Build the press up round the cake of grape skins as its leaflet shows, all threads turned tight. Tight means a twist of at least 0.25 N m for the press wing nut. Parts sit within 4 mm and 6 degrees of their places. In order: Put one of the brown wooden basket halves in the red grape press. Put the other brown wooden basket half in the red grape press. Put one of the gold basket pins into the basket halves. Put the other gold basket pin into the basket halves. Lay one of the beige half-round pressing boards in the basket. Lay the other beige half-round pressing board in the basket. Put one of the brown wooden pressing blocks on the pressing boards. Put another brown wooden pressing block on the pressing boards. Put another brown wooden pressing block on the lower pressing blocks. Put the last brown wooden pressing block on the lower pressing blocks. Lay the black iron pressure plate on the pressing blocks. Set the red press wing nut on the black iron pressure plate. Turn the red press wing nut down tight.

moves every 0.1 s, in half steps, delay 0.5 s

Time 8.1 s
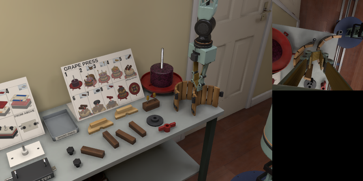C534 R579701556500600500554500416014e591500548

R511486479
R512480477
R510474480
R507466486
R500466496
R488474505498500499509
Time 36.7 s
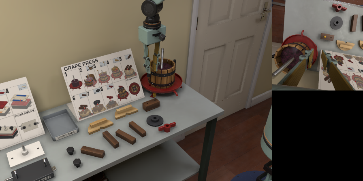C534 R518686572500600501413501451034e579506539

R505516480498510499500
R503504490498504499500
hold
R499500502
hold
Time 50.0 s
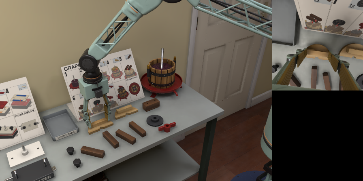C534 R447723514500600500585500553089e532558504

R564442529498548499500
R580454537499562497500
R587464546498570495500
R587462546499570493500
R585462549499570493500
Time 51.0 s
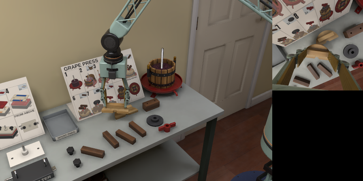C534 R474701527498600499598502478089e551527513

R576462563498570495500
R575462564500570496500
R572462567500570496500
R569462568500570496500
R568462570501570494500
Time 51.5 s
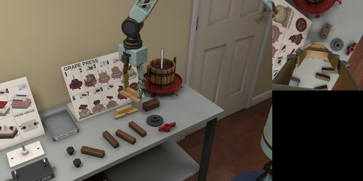C534 R496691542498600500562501422089e566512522

R567466571500570496500
R566474578502572496500
R566484582502572496500
R564492583502570496500
R561498584502568496500
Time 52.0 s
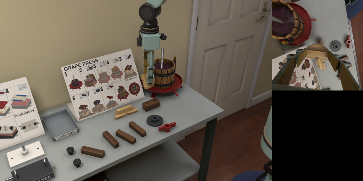C534 R516680560498600500499500400089e581500532

R555504579502564496500
R546508570502554496500
R531510549502538496500
R519510529504522497500
R507508513503510499500
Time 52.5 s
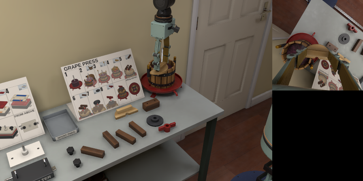C534 R534676582499600500436499423089e594496544

R501502503503502499500
R500500500
hold
hold
hold
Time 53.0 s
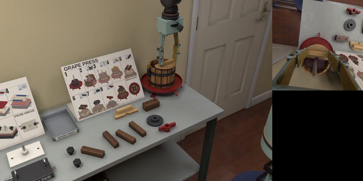C534 R542678593500600500415500448089e597497552

R491502513
R485504526500502500500
R483512530498502499500
R487516522
R491526513
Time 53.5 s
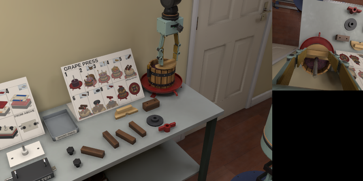C534 R542678593500600501415500447089e597497552

R498532504
R500530500
R500524500
R500514500
R500506500500500500515
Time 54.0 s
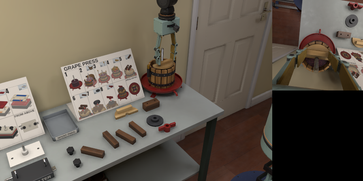C534 R539682599501600499415500448089e593503557

hold
hold
hold
hold
hold
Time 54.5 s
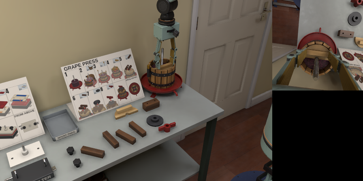C534 R539688599500600500414500448089e591505558

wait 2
R498484499
R496468496500500500506
R481456479
R462458463
R441476444498500499500
R429500431498502499500
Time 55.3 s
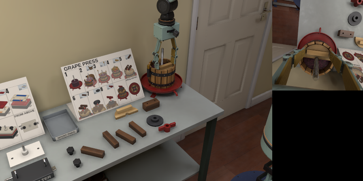C534 R538688599500600500414500448104e591505558

R421516425
R422520423
R424528429
R429542431
R432552435498500504500
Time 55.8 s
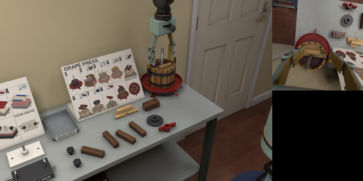C534 R529678589500600500414500449110e588502548

R434558436
R434562436
R436562437498502504500
R437562437
R436562439
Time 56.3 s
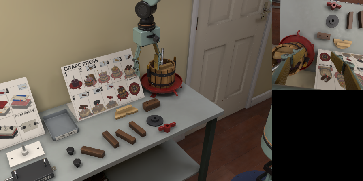C534 R508687570502600500414502449110e572511537

R439558443
R447550449
R462536463
R477522479
R488510492
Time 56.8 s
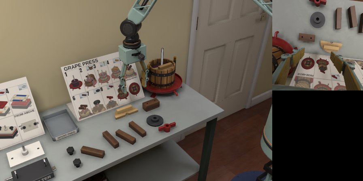C534 R490703552502600500413502450110e555527528

hold
hold
R502500501
hold
hold
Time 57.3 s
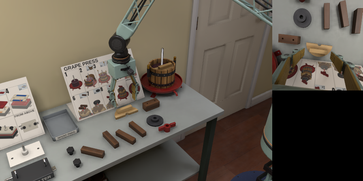C534 R479714542502600500413501450110e547536523

R500508500
R500520500
R501534498
R501540498502502501500
R500532500
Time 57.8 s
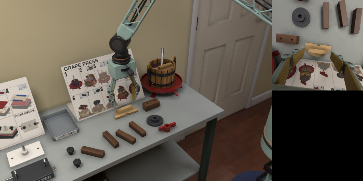C534 R479714542500600500413500450110e548535524

R500520500
hold
hold
hold
R500500500499500502468
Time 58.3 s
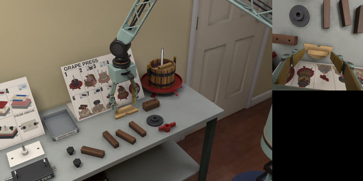C534 R479721542500600500413500451110e545541524

hold
hold
hold
hold
hold
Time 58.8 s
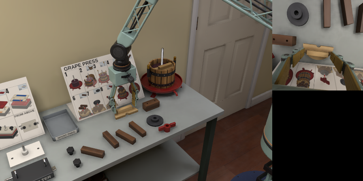C534 R479723542500600500413500451110e544541524

hold
hold
R500486500
R501468503
R509442513
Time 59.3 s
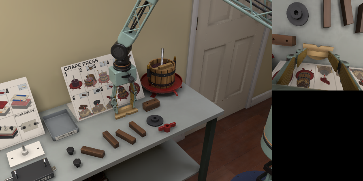C534 R479723542499600500413499451089e544541525

R515424528
R527418545499498497500
R533424559
R533430568
R532428570
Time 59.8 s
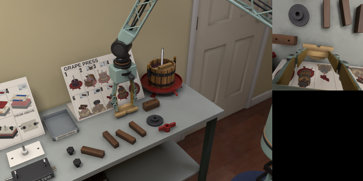C534 R480716543499600500413499451089e548536524

R530428571
R528428570
R525430571
R524430572
R523430574
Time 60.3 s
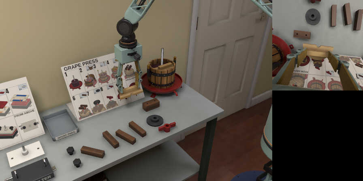C534 R488695558499600499413498450089e561521532

R524430572501498498500
R526432573
R527436576
R533454581
R539474587
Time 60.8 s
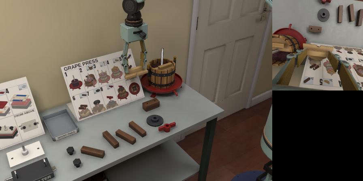C534 R495675578499600499413499450089e574510540

R549500585
R557520578
R564540565
R566554551503498499500
R563558536
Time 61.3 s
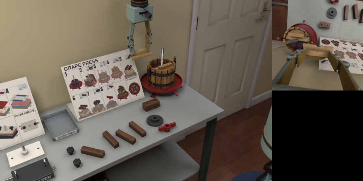C534 R504661600499600499414499449089e585505550

R555554525
R538540514
R521526506
R509510500
hold
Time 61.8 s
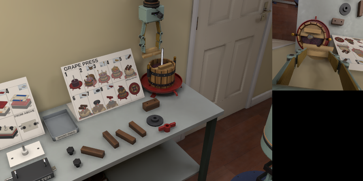C534 R521672616499600499414498448089e590508562

hold
R508500488
R516504477
R515510474
R513518478
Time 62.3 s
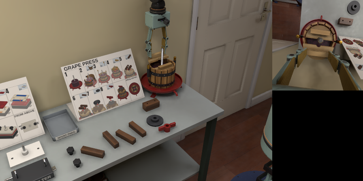C534 R527678618500600500414500448089e591510565

R508528488
R504532497
R500530500
R500524500
R501518498
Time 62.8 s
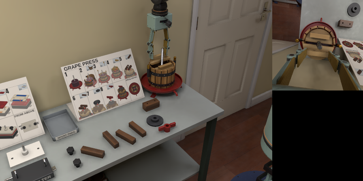C534 R530681613499600500414500448089e591508563

R502516496502500501515
hold
hold
R501506498
hold
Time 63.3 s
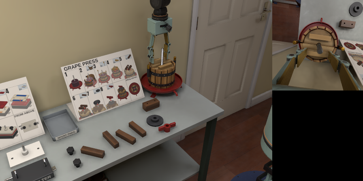C534 R530686613500600500414500448089e589511565

hold
hold
hold
R501486498
R501470494500502500526
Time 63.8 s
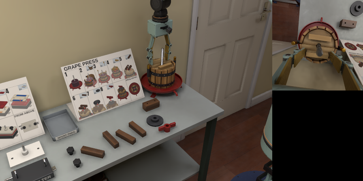C534 R530688612500600500414500448104e588512565

R508458475500508500500
R515456452498514499500
R518472424498520499500
R515490407500526500500
R508510399498528499500
R499518399496528498500
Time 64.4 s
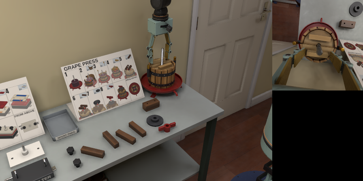C534 R531683611499600500414500450104e591507562

R485526401496528498500
R475528403496526498500
R463528408498526499500
R454530412497526501500
R449530414496526500500
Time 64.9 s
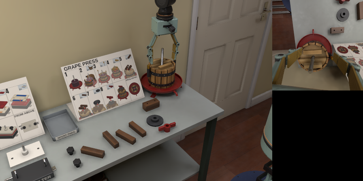C534 R534680588499600501404499470130e591499548

R442530420496528500500
R436530423497528501500
R436530423498526504500
R432530426498526504500
R432530426496526503500
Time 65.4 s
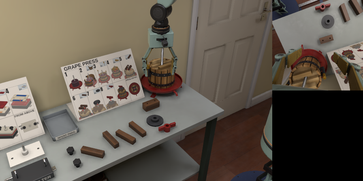C534 R525687563500600501400500497130e579503534

R431530428496526503500
R433530429498526504500
R432530426498526504500
R433530424498528504500
R433530424498528504500
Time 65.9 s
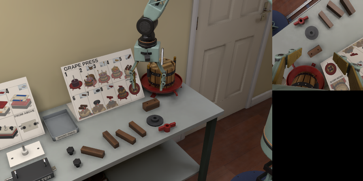C534 R507696542501600501403500524130e565512522

R436530423498526504500
R437530424498526504500
R439530420497526505500
R441530417497526505500
R445530417498526504500
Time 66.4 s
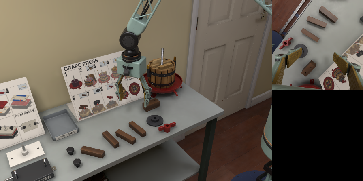C534 R489704521501600501413501549130e553523508

R453528423498524504500
R460524433498520504500
R472516453498514504500
R483510471498508504500
R493504487498504504500
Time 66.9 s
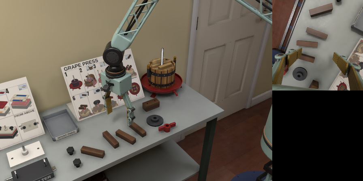C534 R472712499501600500428501570130e543535494

hold
R500500500
hold
hold
hold
